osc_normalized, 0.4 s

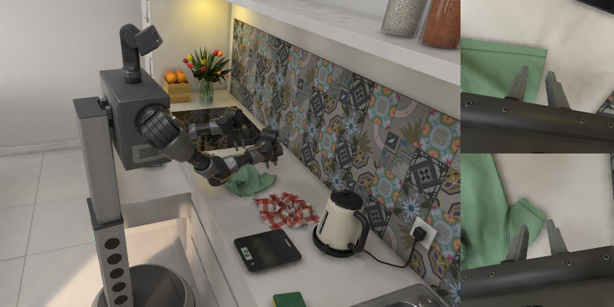R 669 -88 449, 33 24 -91, 94 -17 30, 30. L 637 167 420, 25 -3 -97, 96 -12 25, 30. Base. Camera -219 -1240 1323, 43 75 -50, 88 -46 6

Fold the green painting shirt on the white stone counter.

[0.103, 0.037, -0.163, 0.082, 0.248, 0.049, 0.46, 0.038, 0.025, -0.081, 0.032, 0.205, 0.000, 0.46, 0.000, 0.000, 0.000]
